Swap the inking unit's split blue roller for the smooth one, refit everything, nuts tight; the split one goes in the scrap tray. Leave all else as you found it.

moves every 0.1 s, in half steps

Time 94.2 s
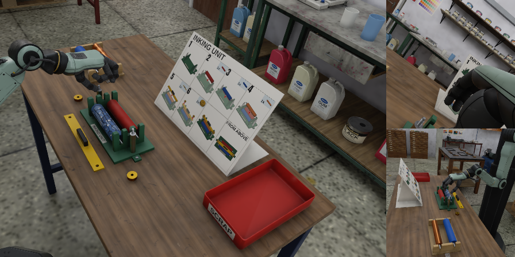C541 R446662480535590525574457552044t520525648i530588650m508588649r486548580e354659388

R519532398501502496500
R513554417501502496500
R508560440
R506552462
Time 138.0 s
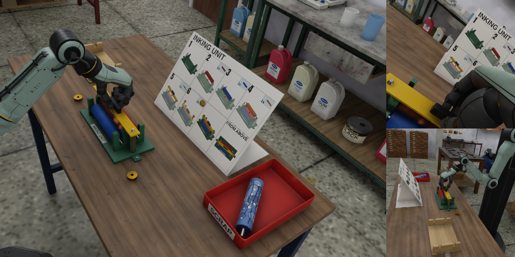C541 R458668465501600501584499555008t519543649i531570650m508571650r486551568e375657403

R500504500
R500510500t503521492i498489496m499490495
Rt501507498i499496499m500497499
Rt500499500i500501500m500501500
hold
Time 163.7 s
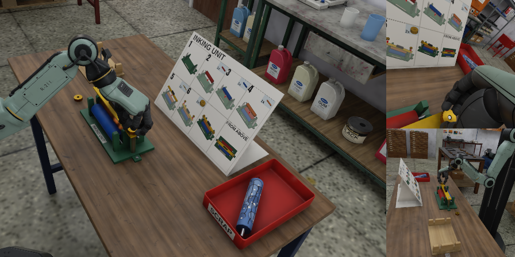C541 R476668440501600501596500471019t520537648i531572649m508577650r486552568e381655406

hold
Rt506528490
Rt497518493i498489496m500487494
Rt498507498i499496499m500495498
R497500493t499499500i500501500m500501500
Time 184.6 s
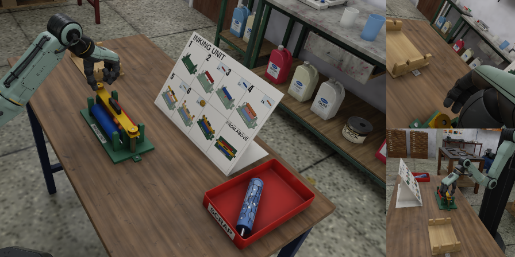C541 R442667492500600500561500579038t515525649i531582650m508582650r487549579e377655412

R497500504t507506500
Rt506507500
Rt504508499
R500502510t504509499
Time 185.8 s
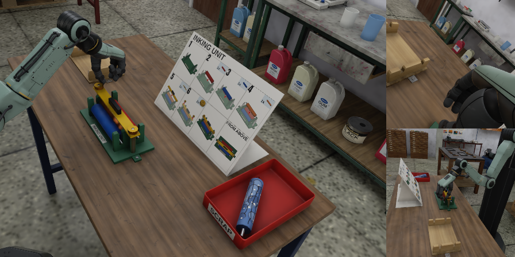C541 R446668499500600500561500579024t522538647i531582650m508582650r487549579e381653417

R520500472t498492501
R512500462t497490502
R499500457t496488502
R485498462t498486502
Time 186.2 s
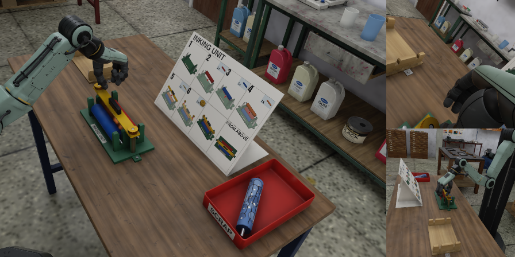C541 R449668491500600500561500579031t518531648i531582650m508582650r487549579e381654414

R474498476t500489502
R470496496t501499500
R469500512t501504500
R473500523
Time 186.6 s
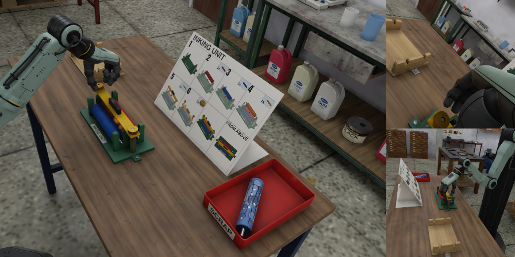C541 R443667491500600500561500579036t518527649i531582650m508582650r487549579e377655411

R479500532
R490500539t502505499
R501504543t503507499
R515504538t502510499
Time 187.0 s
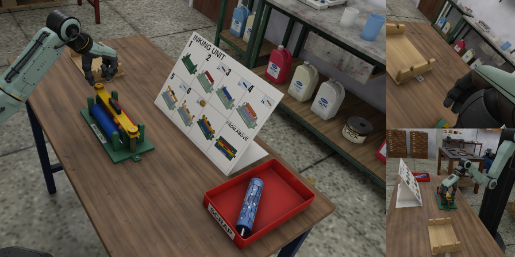C541 R440668499500600500561500579034t521528649i531582650m508582650r487549579e378654415

R528504524t500509499
R532502505t499505499
R529500488t499499500
R526500475t499497500
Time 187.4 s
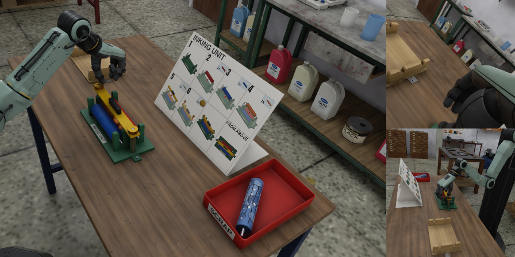C541 R447668499500600500561500579027t522536648i531582650m508582650r487549579e381653418

R521500466t498494501
R511502459t497492501
R497500456t496489502
R483498462t497487502
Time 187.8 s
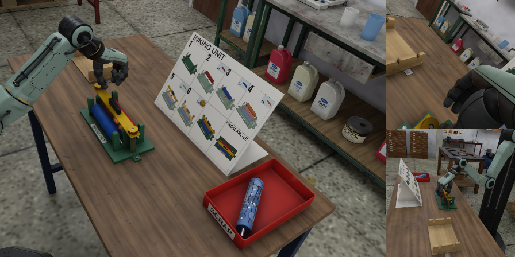C541 R449668491500600500561500579031t518531648i531582650m508582650r487549579e381654414

R474498476t499490502
R470498496t501499500
R467500510t501503500
R473502511
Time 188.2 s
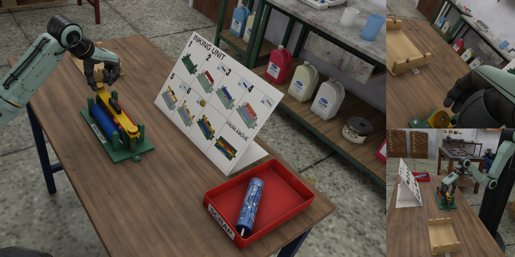C541 R442668491500600500561500579035t518528649i531582650m508582650r487549579e377655411

R482506500
R491506492500484500500t501503499
R497504493500454500500
R502502498500432500500t501501500
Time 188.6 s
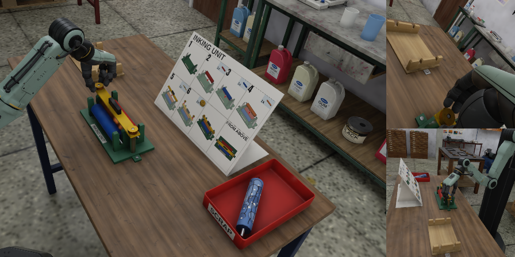C541 R440669490501600500542500591032t519531648i530582650m508582650r487549579e377655410

R504500501500422502500
R504498501500418502500
R502498500500416500500t500501500i500498500m500498500
R502500500500410500500t500505500i500496500m500496500
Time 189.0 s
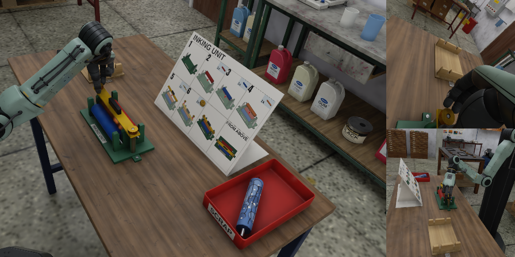C541 R441669490501600500480500598031t520531649i530581650m508581650r487549579e388652415

R502498500500412502500m500496500
R502498500500446502500t500505500i500496500m500496500
R502498500500482502500t500501500i500496500m500496500
Rt500499500i500501500m500496500
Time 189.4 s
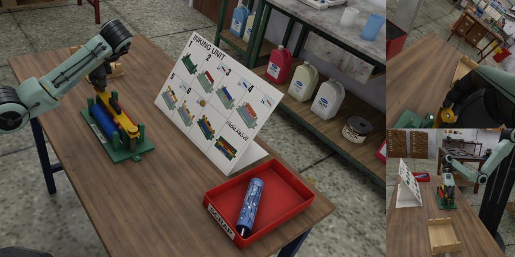C541 R441668490500600500449500586024t520534649i531578650m508577650r487549579e397647420

Rt500501500i500499500m499500500
Rt501513497i499494498m500496498r500500499
Rt502522494i499489497m500491496r500500496
R500500500500506500500t501520494m500491496
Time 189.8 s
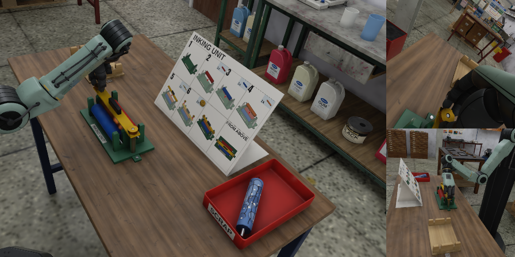C541 R441668490500600500450500587021t520537649i531577650m508576649r487549577e398647420

R498500500500540500500t501520493i498489497m499490496r500500496
R498500500500576500500r500500497
R498500500500588498500t503522493i498489497m499490496r500500497
R498500500500586498500t505525491i498488496m500488495r500501497
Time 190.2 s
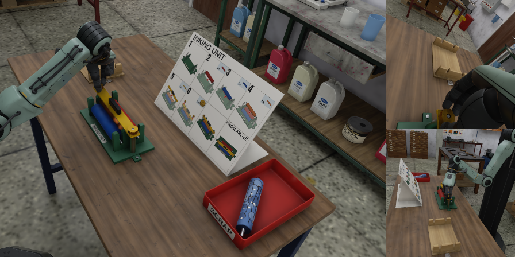C541 R441669490500600500501500600020t516537648i531576650m508576649r487549573e388652414

R500500500500576498500t507528490i498487496m500486494r500501497
R502498500502546500500r500501497
Rt509528490r500501497
Rt511529490r500501497
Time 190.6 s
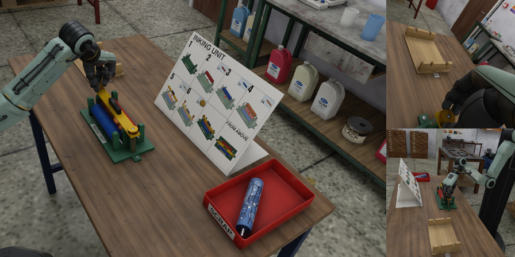C541 R441669490499600501529499596019t514537648i531575649m509576649r486550569e380655411

hold
R502500500498508498500
R502500500498536500500t512529490r500501499
R500500500500560500500
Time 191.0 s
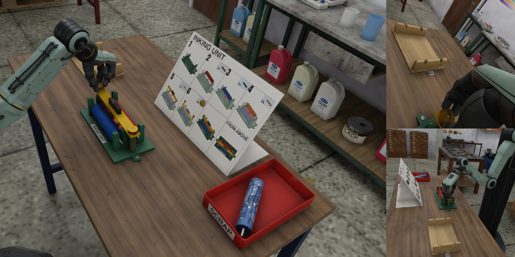C541 R441669490500600500545500589019t514537648i532576650m508575649r486551567e378655411

R500498500500546500500
R498498502500518500500t514528490i497485495
R495500503
Rt515529490m499490496
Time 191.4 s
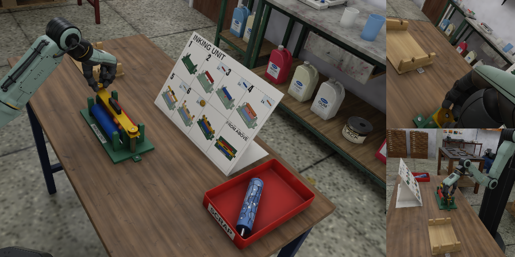C541 R441669489500600501558499582018t514538648i532576650m508573648r486552567e376656410

Rt513523492i497488496m499492497
Rt505509498i499495499m500497499
Rt500499500i500501500m501500500
Rm501501500
R495500503t501499500i500501500
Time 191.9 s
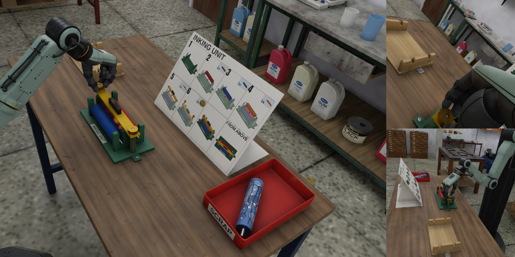C541 R441668490500600501558499582021t513536648i532577650m509575649r486552567e376656410

Ri500501500m500501500
R496498501500498500500t502498500i500503500m500502500
R498480502500484500500t503494500i500506500m500507500r500499503
R498458500500470500500t505498500i499501500m499503500r500498506
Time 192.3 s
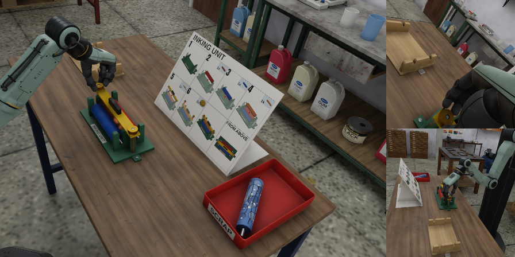C541 R441667490500600501554499584027t514533648i532580650m509578649r486551568e377655410

R490432500510474492500t504497500i499502500m499505500
R479414502524490485500i499501500r500499506
R469408502533510480500t502495501i500506500m500506501r500499506
R465410503537524479500t501498501i500502500m500502501r500499506
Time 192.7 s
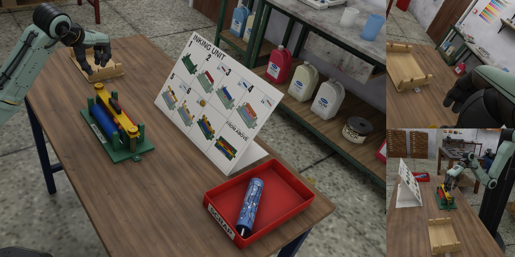C541 R437649491511598516547481586034t518530648i531583650m508583649r487549575e375656409

R469428502532524482500t501496500i500504500m500504500
R479450502523518486500t501494500i499506500m500506500
R489476502514510493500t501491500i500510500m500509500
Rt500489500i500511500m500511500
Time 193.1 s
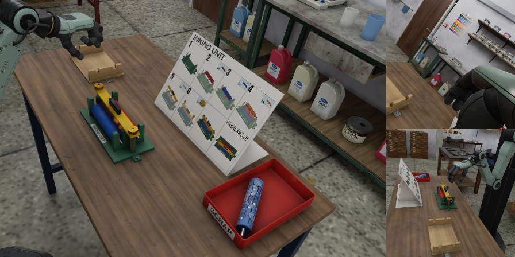C541 R433637492524592531555461574048t519523649i531590650m508590650r487549579e368658403

R500500500t500488500i500511500m500511500
Rt500488500i500511500m500511500
Rt500488500i500511500m500511500
Rt500489500i500510500m500511500
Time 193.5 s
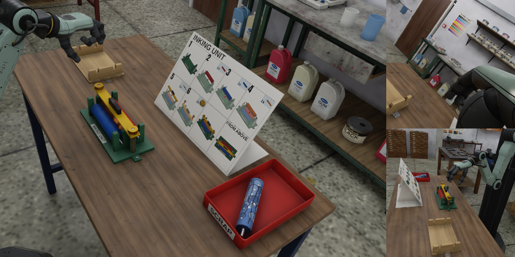C541 R433637492524592532555460574076t519509649i531604650m508604650r487549579e367658403

R500500502m500507500
hold
hold
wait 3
R500500498
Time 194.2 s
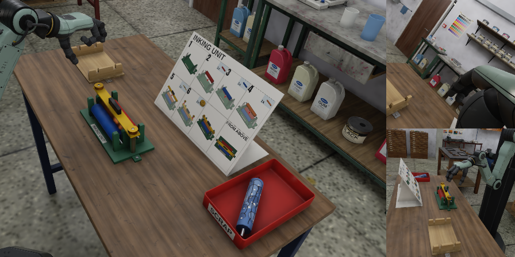C541 R433637492524592532555460574090t519501649i531611650m508611650r487549579e367658403

hold
hold
hold
hold
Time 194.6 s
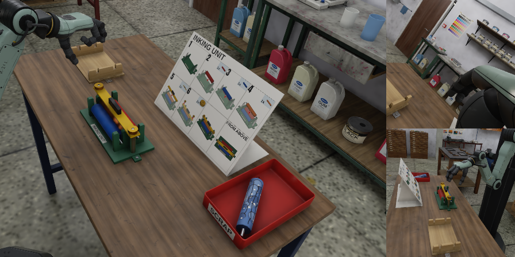C541 R433637492524592532555460574090t519501649i531611650m508611650r487549579e367658403

hold
hold
hold
hold
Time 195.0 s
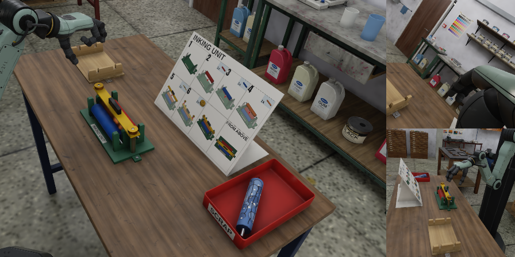C541 R433637492524592532555460574090t519501649i531611650m508611650r487549579e367658403

done
